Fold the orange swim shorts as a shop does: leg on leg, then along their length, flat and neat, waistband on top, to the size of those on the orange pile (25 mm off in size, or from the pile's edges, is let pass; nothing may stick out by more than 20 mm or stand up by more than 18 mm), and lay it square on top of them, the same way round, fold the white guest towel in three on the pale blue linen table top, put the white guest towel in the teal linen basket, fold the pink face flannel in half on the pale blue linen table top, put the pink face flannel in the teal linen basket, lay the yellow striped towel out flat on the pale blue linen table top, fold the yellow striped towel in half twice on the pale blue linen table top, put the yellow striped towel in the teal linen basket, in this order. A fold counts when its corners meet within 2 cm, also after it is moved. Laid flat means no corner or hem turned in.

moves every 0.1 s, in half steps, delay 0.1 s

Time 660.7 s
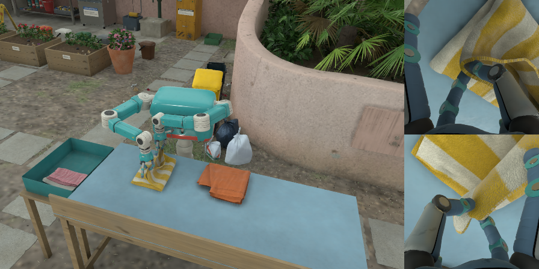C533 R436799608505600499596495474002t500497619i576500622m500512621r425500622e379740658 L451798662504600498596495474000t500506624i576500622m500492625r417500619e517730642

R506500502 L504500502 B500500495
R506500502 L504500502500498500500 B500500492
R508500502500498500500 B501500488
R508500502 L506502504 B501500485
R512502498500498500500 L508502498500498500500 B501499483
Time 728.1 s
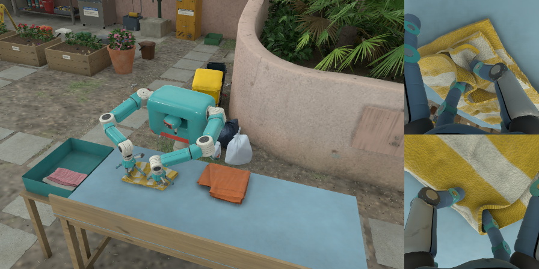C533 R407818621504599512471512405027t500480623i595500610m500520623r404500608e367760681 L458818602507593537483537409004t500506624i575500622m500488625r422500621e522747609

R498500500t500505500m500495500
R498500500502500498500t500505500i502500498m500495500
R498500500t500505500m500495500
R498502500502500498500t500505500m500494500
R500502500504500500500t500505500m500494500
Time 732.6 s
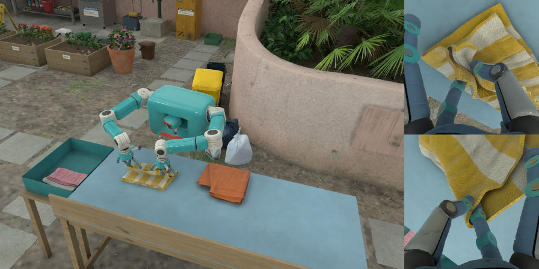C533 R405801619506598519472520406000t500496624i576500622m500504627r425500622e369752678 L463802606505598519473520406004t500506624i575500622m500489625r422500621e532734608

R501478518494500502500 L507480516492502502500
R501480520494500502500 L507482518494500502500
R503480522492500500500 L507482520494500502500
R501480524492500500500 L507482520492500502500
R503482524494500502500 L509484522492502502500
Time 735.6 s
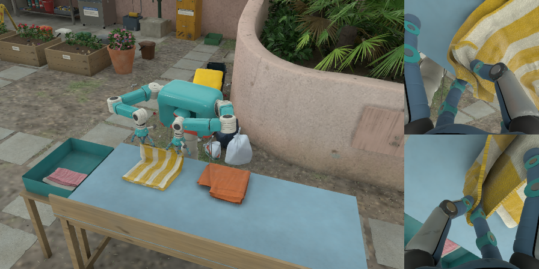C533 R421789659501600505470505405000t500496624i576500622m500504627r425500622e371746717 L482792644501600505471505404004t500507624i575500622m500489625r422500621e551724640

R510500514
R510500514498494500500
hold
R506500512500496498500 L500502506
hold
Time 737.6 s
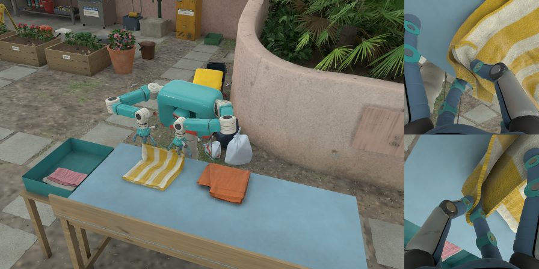C533 R423793666500600500468500405000t500496624i576500622m500504627r425500622e368749720 L483797649499600499469499405004t500507624i575500622m500490625r422500621e552726639

R511524538494504502500 L507526528494504502500
R513526538492504502500 L507526528494504500500
R513526536492502502500 L505526528492502500500
R511528536494500502500 L505526528492500500500
R511528536494500502500 L505526528494500500500
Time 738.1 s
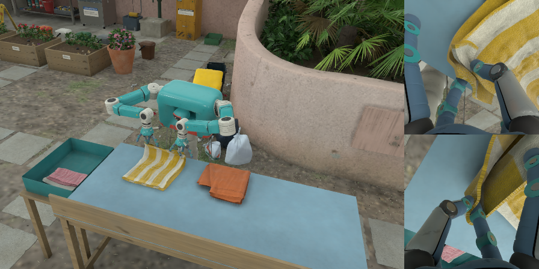C533 R426800675498600494466494406000t500496624i576500622m500504627r425500622e366752723 L485803654497600493466492406004t500507624i575500622m500490624r422500621e551728639

R511528534492502502500 L505528526494500500500
R509532532492502502500 L505528526494500502500
R509532532494500502500 L505528526492500502500
R511532532494500502500 L505530526492500500500
R511532530492500504500 L505530524492502500500
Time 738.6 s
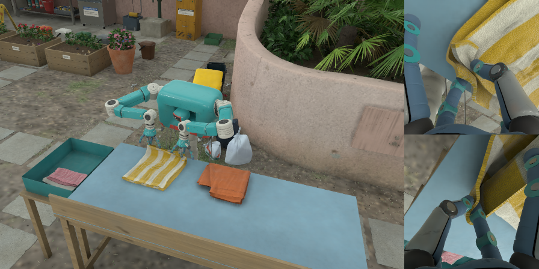C533 R429807683496599488466487407000t500496624i576500622m500504627r425500622e365758725 L487810659494599487467486407004t500507625i575500622m500490624r422500621e548732638

R509534528490500504500 L503528524492502502500
R509536526490500504500 L505530524492500502500
R507534524490500504500 L503528522492500500500
R505532520490500504500 L503524520492500500500
R505526518492500502500 L503520516494500500500
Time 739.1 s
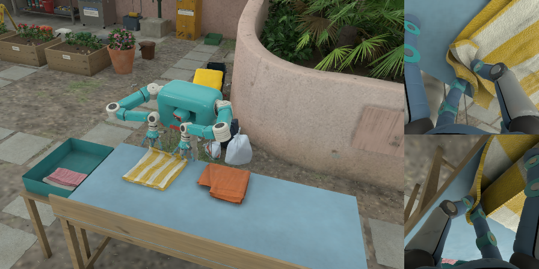C533 R431816689493598480467478408000t500496624i576500622m500504627r425500622e366765727 L488817663492598479466478408004t500507625i575500622m500490624r422500621e544738638

R502520514496500502500 L500516514496500500500
R502512510498500502500 L500512510
hold
L500506508500500498500
hold
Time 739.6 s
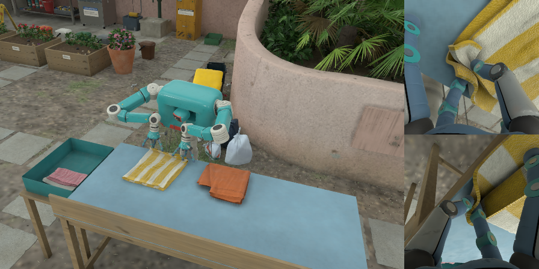C533 R432820691491597476467474409000t500496624i576500622m500504627r425500622e366768727 L489819664491597476467474409004t500507625i575500622m500490624r422500621e542741638

Rt500525481m500460469 Lt500474481m500535472
Rt500517487i505500498m500471479r494500498 Lt500482487i506500497m500526481r495500497
Rt500499496i512500494m500492492r486500492 Lt500499495i513500493m500507493r490500494
Rt500487499i515500491m500514497r485500491 Lt500511499i515500491m500492499r484500489
Rt500484500m500519498 Lt500512499i513500491m500489500r486500490
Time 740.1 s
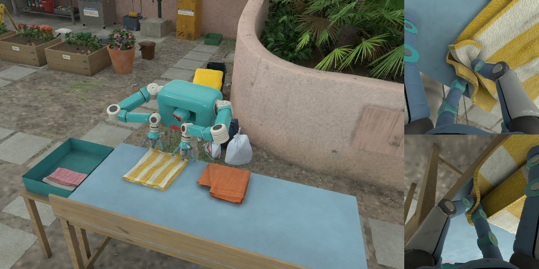C533 R432820691492597476467474409000t500495623i581500619m500504626r419500619e366768727 L489819664491597476467474409005t500509624i581500620m500490623r418500619e542741638

Rt500484501m500519496r490500492 Lt500511500i510500492m500488501
Rt500493500i504500497m500511498 Lt500507499i507500494r495500496
Rt500499500m500503500 Lt500501500m500498500
Rm500499501 Lm500502499
R500504504i503500497 Lt500493498i499500501m500510496r501500501
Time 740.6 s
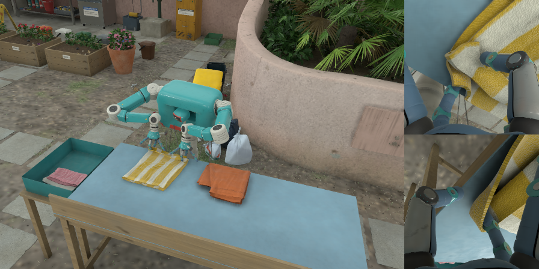C533 R431820690492597476467474409030t500479623i591500613m500522622r404500609e366768727 L489820664491597476467474409031t500522623i595500609m500478623r404500609e542741638

Rt500501500i503500497 Lt500487494i497500503m500518491r503500503
R500504508i503500497 L498502510t500486493i495500504m500520489r506500505
R502504510502500500500i504500496 L500502514504500498500t500492496i495500504m500512494r506500505
R502502514506500500500 L501502520506500496500t500498500i495500504m500503500r506500504
R505502516508500498500 L503500522506500496500t500500501i495500504m500500502r505500504
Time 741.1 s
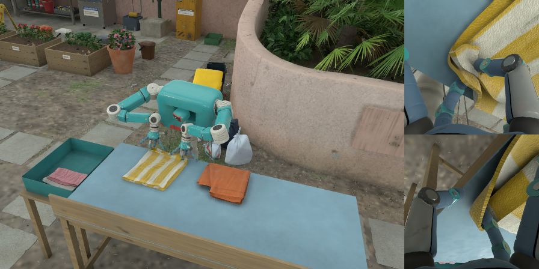C533 R431820691492597476467475409027t500480623i592500612m500520623r404500608e366768727 L489819665491597477467475409007t500513619i592500612m500492617r409500613e542741638

R505502518508500498500 L503500524508500496500t500501501i494500504m500498502r506500504
R505500520510500498500 L505500526510500496500t500500501i494500504m500498502
R507500520510500498500 L507498528510500496500r501500500
R507500520510500498500 L507498530510500496500t500500501i499500500m500498501r498500499
R507500522510500498500 L507498534510500496500i503500498r497500498e532498497
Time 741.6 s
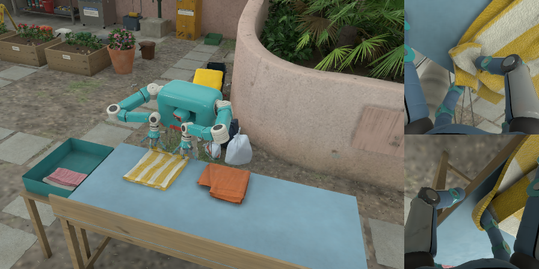C533 R433819695494599484466483408027t500480623i592500612m500520623r404500608e366768727 L491819669494599484466483408014t500515622i584500617m500488621r416500618e542741638

R509498524508500496500 L507498536510500494500i505500497m500499501r496500497
R509498522508498496500 L507496534510500494500i506500496m500499501r495500496
R505496518510498498500 L505496530508500496500i505500496m500499501r493500494
R502494512508500500500 L503494522506500498500t500504501i508500494m500494501r492500494
R502492506 L501492516504500498500
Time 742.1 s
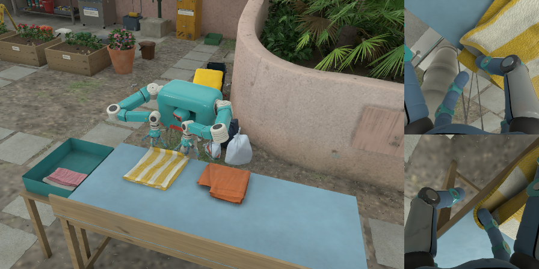C533 R435818699498600493466493406027t500480623i592500612m500520623r404500608e366768727 L493817676497600493466492406016t500515623i590500614m500486622r411500615e541740638

R500490504 L498490512
R500486506 L498486510t500502500r497500497
R500482504500500500500m500499500 L498482510500500498500r497500497
R500478504e507476480 L498480510r497500497
R500476502 L496476510r498500498
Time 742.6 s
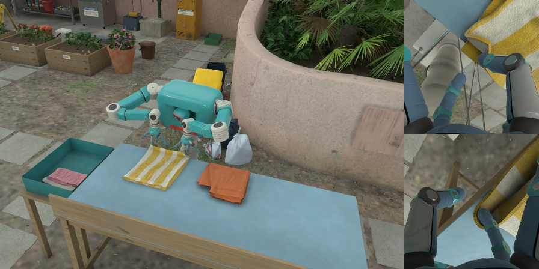C533 R435813699498600495466495406027t500480623i592500612m500520623r404500608e366765726 L494813677498600495466494406026t500520623i596500609m500481623r407500612e542737638

R500474502 L496472510
R500474502 L496472510
R500476502 L496476510r498500498
R500482500 L496482510r498500498
R502486500 L496486508r498500498
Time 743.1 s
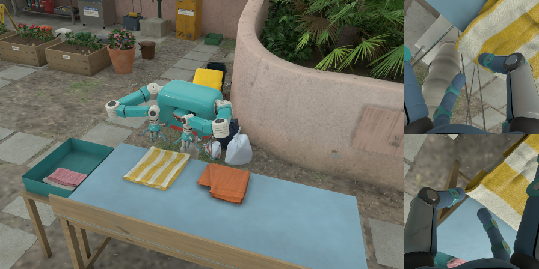C533 R434806699499600495465494406026t500480623i592500612m500519623r404500608e366759725 L494806678498600495465494406026t500520623i596500609m500481623r408500613e542732639

L494492508
hold
Lr496500497
hold
hold
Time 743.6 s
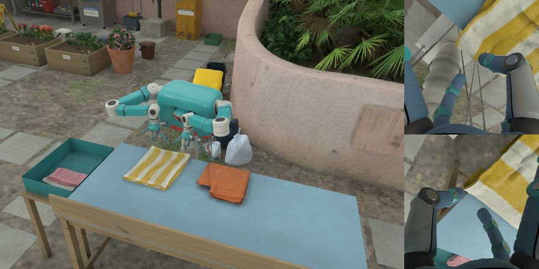C533 R434804698498600495465495406026t500480623i592500612m500519623r404500608e366757724 L494804678498600495465494406026t500520623i596500609m500481623r410500614e542730639

Lr497500497
R502502506 L496502510r497500497
R504504506 L496504512r497500497
hold
L496502510
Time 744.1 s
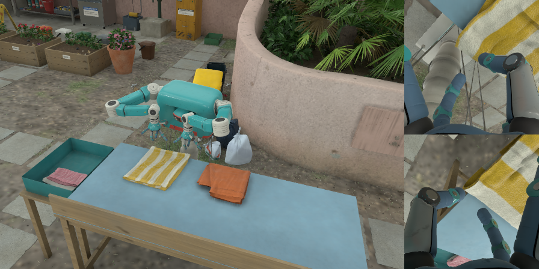C533 R435804698499600495465495406026t500480623i592500612m500519623r404500608e366758724 L494804678498600495465494406026t500520623i596500609m500481623r407500611e542730639

hold
hold
L500504512504500502500
L504506514510500506500
L511510516514498512500
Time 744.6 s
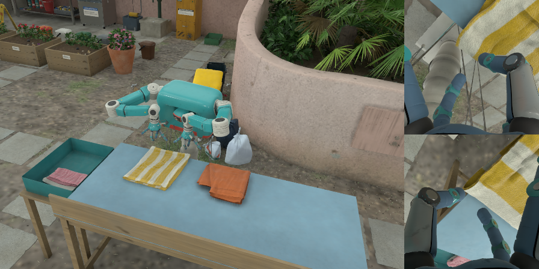C533 R435804698499600495465495406026t500480623i592500612m500519623r404500608e366758724 L494804678497600496465495406026t500520623i596500609m500481623r407500611e543730639

L513512520518498513500
L515514520520498513500
L513516518520498513500
L510518514522498511500
L508518510522498511500
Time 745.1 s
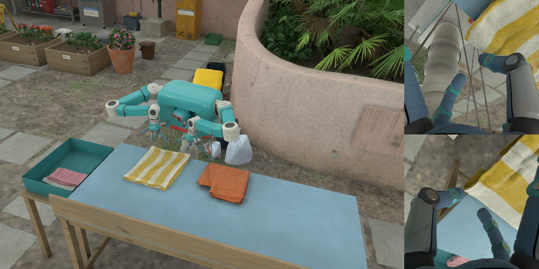C533 R435804698499600495465495406026t500480623i592500612m500519623r404500608e366758724 L498807681485598513466507406026t500520623i596500609m500481623r407500611e559737637

L506516508518496509500
L504514510512498508500e570542514
L502512512510500510500e579600524
L508512510510498512500e591646543
L516514507510496512500e590648561
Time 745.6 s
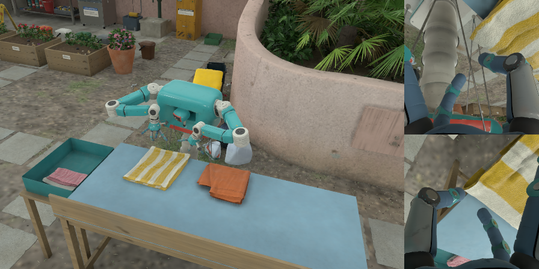C533 R435804698499600495465494406026t500480623i592500612m500519623r404500608e366758724 L500810682474593528464518408026t500520623i596500609m500481623r407500611e576751640

L514514510510496512500e576608562
L512516512511496516500e570564558
L514518510513496518500e574530554
L516516511513496518500e565504544
L510512512508496514500e547492529
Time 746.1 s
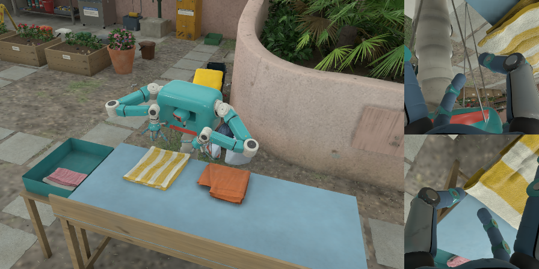C533 R435804698499600495465495406026t500480623i592500612m500519623r404500608e366758724 L504813682460584536465523409026t500520623i596500609m500481623r407500611e595777655

L504510510504498508500e524492515
hold
hold
hold
hold
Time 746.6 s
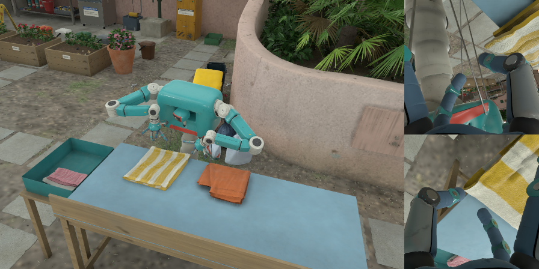C533 R435804698499600495465495406026t500480623i592500612m500519623r404500608e366758724 L506815683453579539465525409026t500520623i596500609m500481623r407500611e602776660

hold
L498502510500502498500
L500502510
L498502510
hold
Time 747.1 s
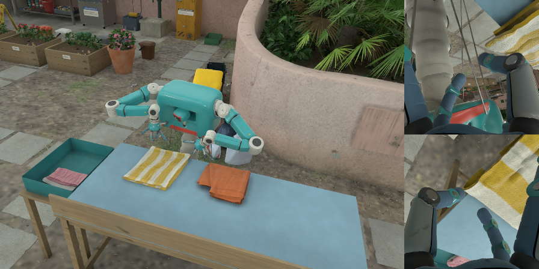C533 R435804698499600495465495406026t500480623i592500612m500519623r404500608e366758724 L506814683454579540465525410026t500520623i596500609m500481623r407500611e602776660

hold
hold
R498500498t500491500m500509500 L494496510498502496500t500508500m500491500e486518498
R496498490t500489500m500511500 L490488512494504492500t500511500m500489500e470540499
R493498482m500510500 L485480518490508488500e442584510
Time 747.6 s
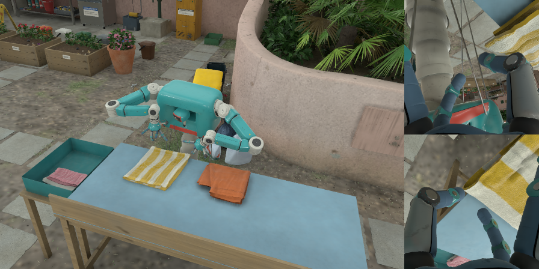C533 R435804698498600495465495406030t500478623i592500612m500521623r404500608e366758724 L506814683454580539465525410030t500522623i596500609m500479623r407500611e601777660

R493498476 L487472516486506486500e419616527
R491500470 L488468510484504485500e414574505
R489498464 L486466510481506481500e423504462
R487498462 L478466509479508481500e432458440
R487500462 L476470507479508481500e448434436
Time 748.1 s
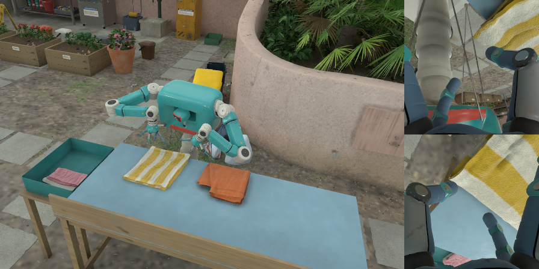C533 R432803689498600495465495406048t500469623i592500612m500531623r404500608e366756724 L502808681467590530468519407048t500531623i596500609m500470623r407500611e580795659

R489500462 L476478501481508483500e462422441
R489500460 L472486489483504481500e470424451
R489500460 L465494473489500480500e479432465
R489500462 L461496465491500482500e487438472
R489500462 L459496455493500484500e489444478
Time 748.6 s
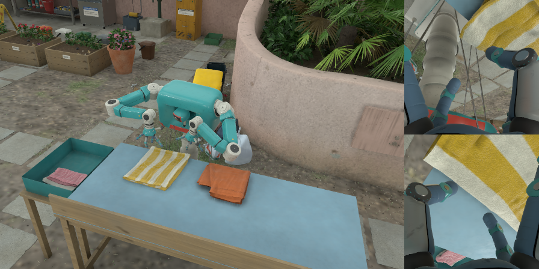C533 R428803678498600495465495406048t500469623i592500612m500531623r404500608e366755723 L496803676484597516466510406048t500531623i596500609m500470623r407500611e563777644

R487500462500500500500 L456496447493500484500e487444480
R487502462502500498500 L458498441493500484500e486448484
R491502462504498498500 L458498439492500486500e480462491
R493504464504496498500 L460498443494500488500
R491506464506496498500 L464500445496500490500
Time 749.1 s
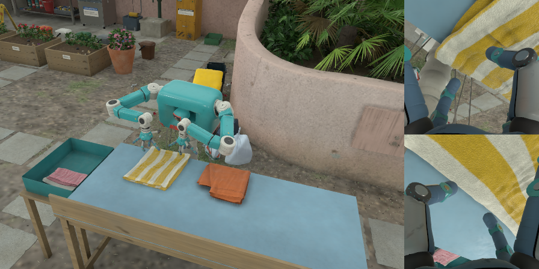C533 R425803666499600497466497406048t500469623i592500612m500531623r404500608e369754720 L486802660498599510467509406048t500531623i596500609m500470623r407500611e553762639

R491506466506496498500 L466504447
R495506468504494498500 L468508447
R497508468504494498500 L470510449498498500500
R499510470504494498500 L470512449
R503510472504492496500 L472514447
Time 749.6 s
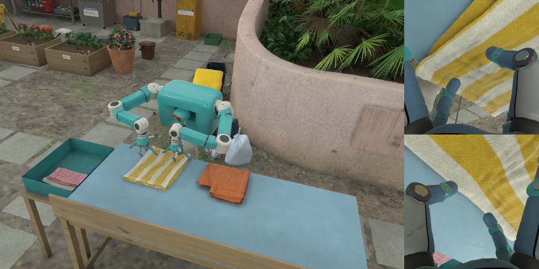C533 R421805655501600503468503405048t500469623i592500612m500531623r404500608e373754715 L478803644503600509468510406048t500531623i596500609m500470623r407500611e547759638

R507508476502490496500 L474514449
R511508482502488498500 L477514457
R514506488502488498500 L481514467
R520502495500488498500 L485512476
R524500503500486498500 L489508484498500502500
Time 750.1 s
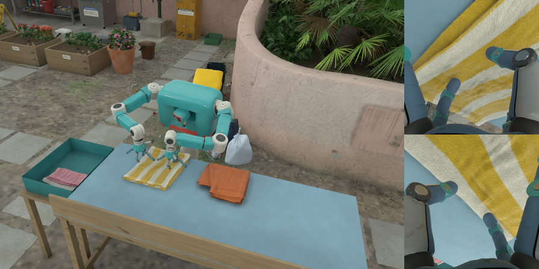C533 R418808644503600508469508405048t500469623i592500612m500531623r404500608e379755710 L472807629504600509468510406048t500531623i596500609m500470623r407500611e542759639

R526498511 L492504494
L496500504
hold
hold
hold
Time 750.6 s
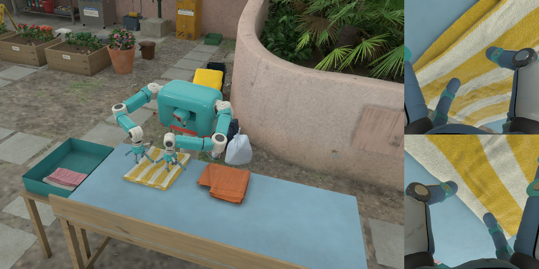C533 R417809642503600509469509405048t500469623i592500612m500531623r404500608e381755709 L471808626503600508469509405048t500531623i596500609m500470623r407500611e541759639

hold
L496500510
R531494519 L494500506
L494500506
hold
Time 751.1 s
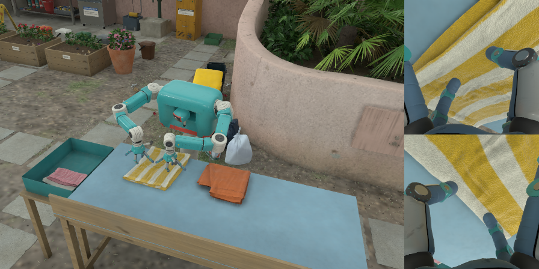C533 R417809642503600509469509405048t500469623i592500612m500531623r404500608e381755709 L471808625503600508469509405048t500531623i596500609m500470623r407500611e540759639

R531494521
hold
hold
B505500500
B517500500
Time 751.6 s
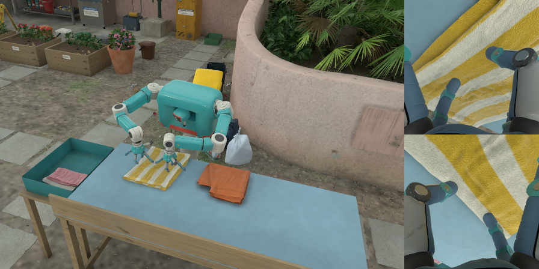C533 R417808642503600509469509405048t500469623i592500612m500531623r404500608e381755709 L470808625503600508469509405048t500531623i596500609m500470623r407500611e540759639

B532500500
B544500500
R542492507 B550500501
R530492511498490500500 L507496518500508502500 B548500501
R513496518498494498500 L491492530 B541500501
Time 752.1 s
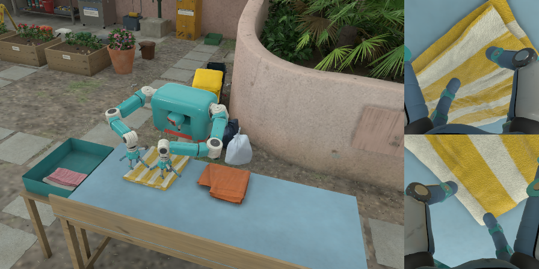C533 R412808625503600508471509405048t500469623i592500612m500531623r404500608e376754690 L464809607503600509471509405048t500531623i596500609m500470623r407500611e535759622

B528500501
R526494515 L501494526 B513500501
L495494526498508502500
R510496514
R496506502500496498500 L486504498500500498500
